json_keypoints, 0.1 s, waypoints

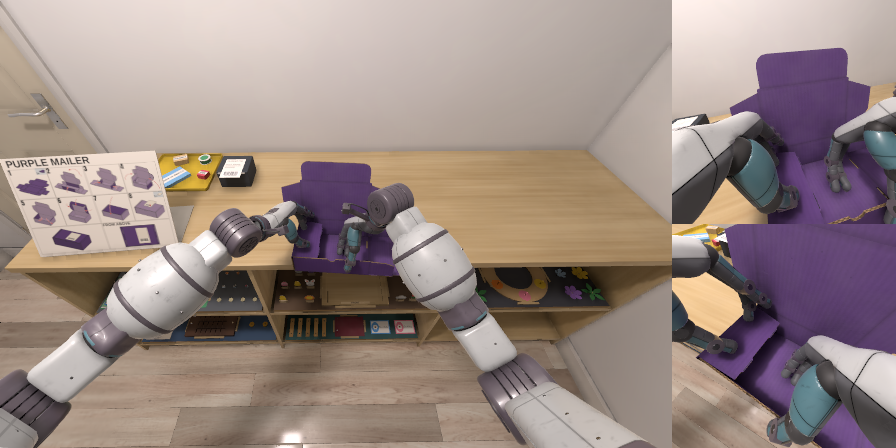R 592 -26 39, -44 28 -85, 90 14 -41, 68, tips 21 12 153, 30 104 155, 6 98 151. L 643 93 91, 12 -47 -87, -99 3 -16, 63, tips 23 -25 153, 30 -127 155, 6 -89 154. Base. Head 0 48. Camera 125 1 708, 67 0 -74, 0 -100 0
{"right": {"points": [644.3, -59.3, 141.6, 552.0, -32.0, 57.4, 631.5, -19.5, 20.8], "thumb": [21.2, 12.4, 152.8], "index": [29.8, 103.9, 154.7], "middle": [5.9, 98.5, 151.1]}, "left": {"points": [628.5, 149.4, 196.1, 602.4, 94.2, 84.8, 684.0, 91.7, 97.6], "thumb": [23.1, -24.7, 153.4], "index": [30.0, -126.6, 154.6], "middle": [5.8, -88.9, 154.3]}, "base": [0.0, 0.0, 0.000], "head": [0.004, 0.843]}

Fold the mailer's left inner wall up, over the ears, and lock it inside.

{"right": {"points": [645.8, -61.2, 111.7, 540.6, -34.6, 38.9, 629.8, -20.3, -11.4], "thumb": [19.7, 13.9, 153.5], "index": [30.0, 104.0, 154.8], "middle": [0.8, 128.8, 155.0]}, "left": {"points": [674.2, 106.2, 196.4, 619.4, 98.7, 84.2, 684.3, 73.0, 76.3], "thumb": [21.7, -33.9, 153.4], "index": [30.1, -128.3, 154.3], "middle": [5.9, -81.8, 154.7]}, "base": [-0.3, 0.3, 0.001], "head": [-0.011, 0.841]}
